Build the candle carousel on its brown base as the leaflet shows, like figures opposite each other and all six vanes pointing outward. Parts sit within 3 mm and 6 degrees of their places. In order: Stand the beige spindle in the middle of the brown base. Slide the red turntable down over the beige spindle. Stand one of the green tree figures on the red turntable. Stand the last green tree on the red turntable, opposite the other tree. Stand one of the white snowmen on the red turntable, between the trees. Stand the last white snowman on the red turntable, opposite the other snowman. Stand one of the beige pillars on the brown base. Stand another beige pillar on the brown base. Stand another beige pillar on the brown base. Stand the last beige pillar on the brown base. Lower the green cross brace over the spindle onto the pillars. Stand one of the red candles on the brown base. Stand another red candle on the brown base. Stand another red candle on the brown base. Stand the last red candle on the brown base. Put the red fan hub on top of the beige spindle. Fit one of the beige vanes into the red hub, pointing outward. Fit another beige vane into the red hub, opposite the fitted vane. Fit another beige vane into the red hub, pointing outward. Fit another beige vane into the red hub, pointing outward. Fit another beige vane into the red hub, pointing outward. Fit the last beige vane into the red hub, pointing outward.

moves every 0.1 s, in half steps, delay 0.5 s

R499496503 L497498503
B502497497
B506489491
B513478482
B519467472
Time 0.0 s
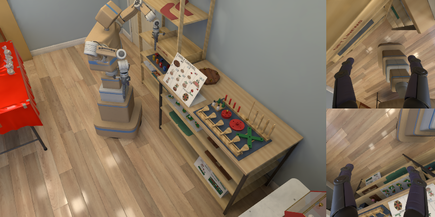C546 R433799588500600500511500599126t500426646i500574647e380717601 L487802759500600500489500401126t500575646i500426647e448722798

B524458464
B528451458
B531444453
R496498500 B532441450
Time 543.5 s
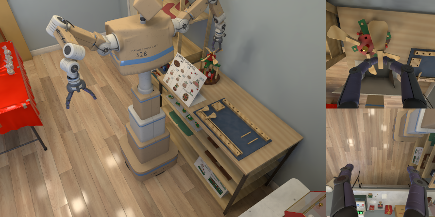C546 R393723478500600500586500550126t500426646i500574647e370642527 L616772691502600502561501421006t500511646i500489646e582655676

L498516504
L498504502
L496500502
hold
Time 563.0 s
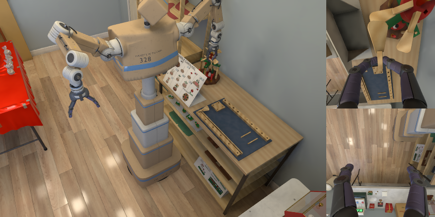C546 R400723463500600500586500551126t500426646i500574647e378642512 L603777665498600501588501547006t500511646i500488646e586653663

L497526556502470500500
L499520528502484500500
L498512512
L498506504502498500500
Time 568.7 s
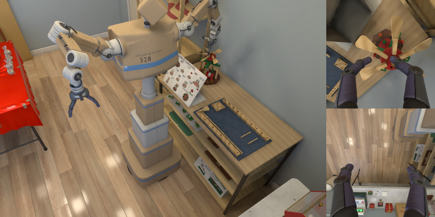C546 R400723463500600500586500551126t500426646i500574647e378642512 L603778690493600501524501597043t500530646i500471646e583659672

L523544381500476508500
L521552391500478508500
L519560393498480506500
L517564396498480506500
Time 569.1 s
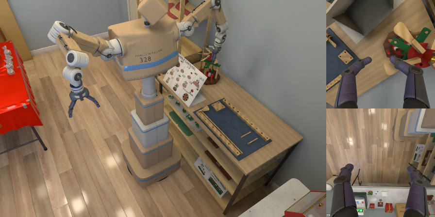C546 R400723462500600500586500551126t500426646i500574647e378641512 L607783664487599500506500600043t500530646i500471646e589663668

L513568392498478506500
L505568394500478504500
L497566394500478504500
L481566396498478504500
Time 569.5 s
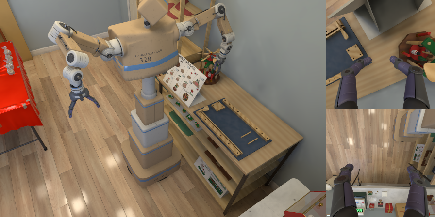C546 R400723462500600500586500551126t500426646i500574647e378641512 L612792640482598498489500599043t500530646i500471646e599678662

L466564401498480504500
L446560411498482504500
L428558420498482504500
L414552434498482502500
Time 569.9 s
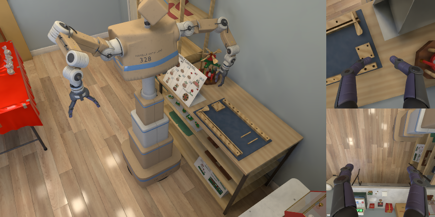C546 R400723463500600500586500551126t500426646i500574647e378641512 L615806618477597494474500597043t500530646i500471646e605698650

L409544446496486502500
L413536458496488502500e486536484
L427528470498492502500
L452518481498494500500
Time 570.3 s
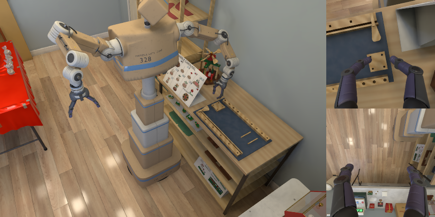C546 R400723462500600500586500551126t500426646i500574647e377641512 L609820597474596490461499592043t500530646i500471646e605714637

L470510493
L486504498
L494500500
L496500500
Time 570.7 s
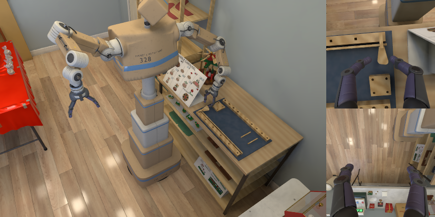C546 R400723463500600500586500551126t500426646i500574647e377642512 L591830585473595486451499587043t500530646i500471646e602724633

L498498502
hold
hold
hold
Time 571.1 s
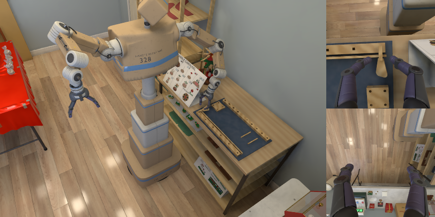C546 R400723462500600500586500551126t500426646i500574647e378642512 L584833582474595484449500586043t500530646i500471646e600727632

hold
hold
hold
L500498502
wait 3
L498504502t500495500i500505500
L496512500
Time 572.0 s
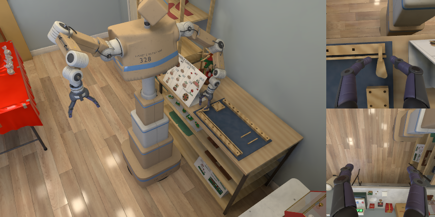C546 R400723462500600500586500551126t500426646i500574647e378642512 L584833582474595484449500586043t500530646i500471646e600727632

L492522498t500495500
L492530494t500495500i500505500
L492532494t500495500i500505500
L490530496t500495500i500505500
L490522498t500495500i500505500
L494514500500500500500t500495500i500505500
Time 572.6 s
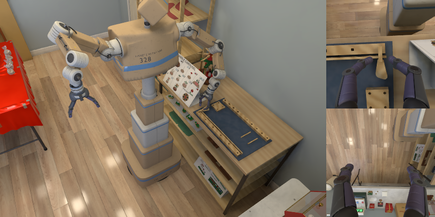C546 R400723462500600500586500551126t500426646i500574647e378642512 L584835582473595484449500586035t500526646i500474646e600728631

L498506502t500495500i500505500
Lt500495500i500505500
Lt500495500i500505500
Lt500495500i500505500
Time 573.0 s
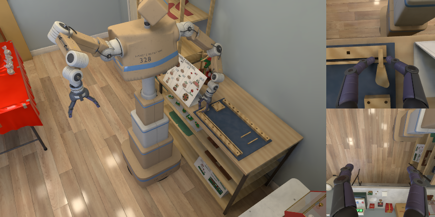C546 R400723462500600500586500551126t500426646i500574647e378642512 L582842580473595484449500586024t500520646i500480646e597733628

Lt500495500i500505500
Lt500496498i500506498
Lt500490495i500515493
Lt500485492i500523488
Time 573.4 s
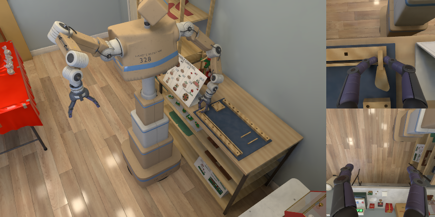C546 R400723462500600500586500551126t500426646i500574647e378642512 L582843580473595484449500586012t500514646i500485647e596734627

Lt500485492i500523488
L498492502t500484492i500524488
L498484502
L500474502
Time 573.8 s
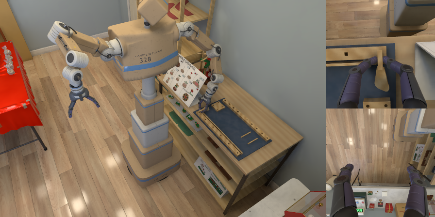C546 R400723462500600500586500551126t500426646i500574647e378642512 L582843580473595484449500586008t500512646i500487647e596734627

L500464502t500485493
L500448502
L500434504
L506416518500504500500
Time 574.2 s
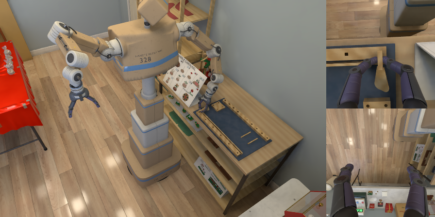C546 R400723462500600500586500551126t500426646i500574647e378642512 L581842580473595484449500586006t500511645i500488646e596734627

L511404532500506502500
L513392540500508502500
L515382544500510502500
L515380546500510502500
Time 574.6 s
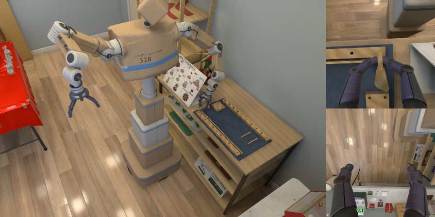C546 R400723462500600500586500551126t500426646i500574647e378642512 L582834580474595484449500586006t500511645i500488646e599730630

L515382546500510502500
L517384552500512502500
L517392560502514502500
L524400571502516502500
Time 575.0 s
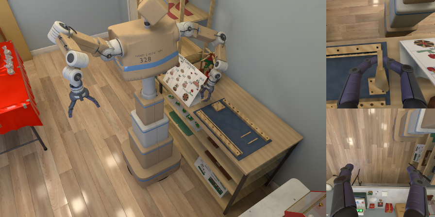C546 R400723462500600500586500551126t500426646i500574647e378642512 L584814586473595485453500588006t500511645i500488646e604717639

L528414583500518502500
L532438595500520502500e463420553
L537460607500524500500
L539482613500526500500
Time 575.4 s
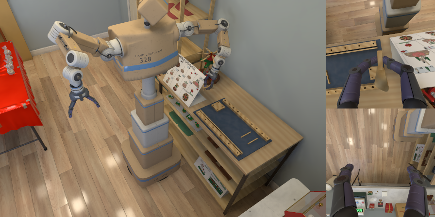C546 R400723462500600500586500551126t500426646i500574647e378642512 L587791596472595487459500591006t500511645i500488646e606698650

L541494619500526500500
L541502619500526500500
L541504619500526500500
L541504619502526500500
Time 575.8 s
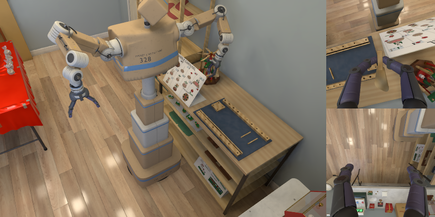C546 R400723463500600500586500551126t500426646i500574647e378642512 L593776613471595491471500596006t500511645i500488646e600679660

L541502621502526498500
L541500621500528498500
L541496621500528498500
L539496617500526498500
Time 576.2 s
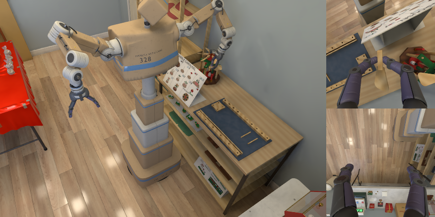C546 R400723463500600500586500551126t500426646i500574647e378642512 L602775637470595496489501599006t500511645i500488646e594669665

L539496619502526498500
L537504613502526498500
L533510601500522498500
L526520583500518498500
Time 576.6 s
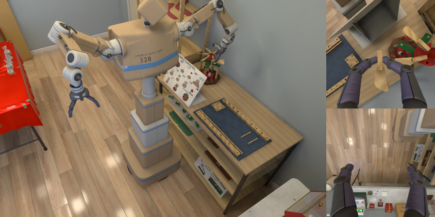C546 R400723463500600500586500551126t500426646i500574647e378642512 L611776662469595501508501600006t500511645i500488646e593667665

L520522564502514498500
L511520536502510498500
L502512516
L498506506
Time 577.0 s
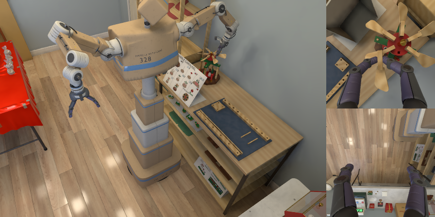C546 R400723463500600500586500551126t500426646i500574647e378642512 L619776685471595506525502597006t500511645i500488646e597671662

hold
L498500502500500498500
hold
hold
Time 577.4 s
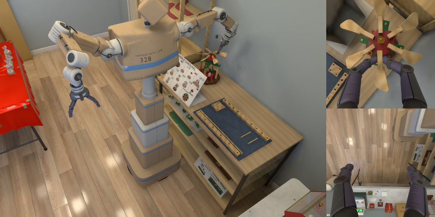C546 R401723463500600500586500551126t500426646i500574647e378642512 L623780696471595509534502594006t500511645i500488646e600681661

hold
hold
hold
hold
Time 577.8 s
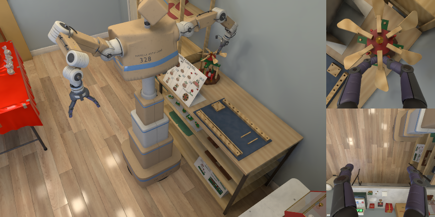C546 R400723463500600500586500551126t500426646i500574647e378642512 L623781697472596509534501594006t500511645i500488646e600682661

hold
hold
L494496500
hold
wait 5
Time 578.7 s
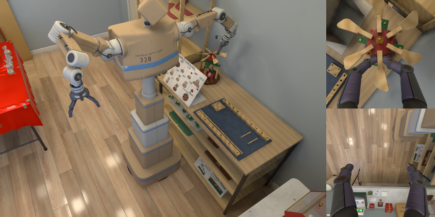C546 R400723463500600500586500551126t500426646i500574647e378642512 L623781697472596509534501594006t500511645i500488646e600681661

L496498502498500498500
L496502504496500496500
L496504504494500496500
L496504502
L496502500
L496500500
L498500500
L498502502
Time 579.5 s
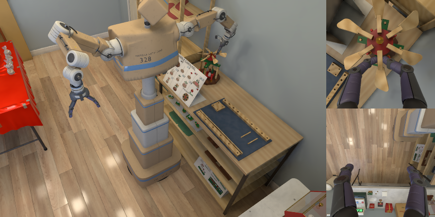C546 R400723463500600500586500551126t500426646i500574647e378642512 L623782697473596508534502594006t500511645i500488646e599681662

hold
L496500500
L496502500
L496506500
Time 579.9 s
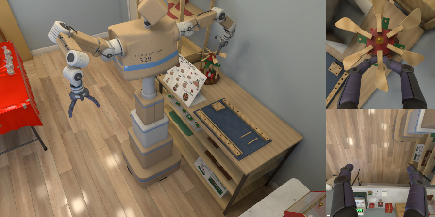C546 R400723463500600500586500551126t500426646i500574647e378642512 L623783697474596506534503594006t500511645i500488646e599682663

L498508502
L498508500
L498508500
L496506502
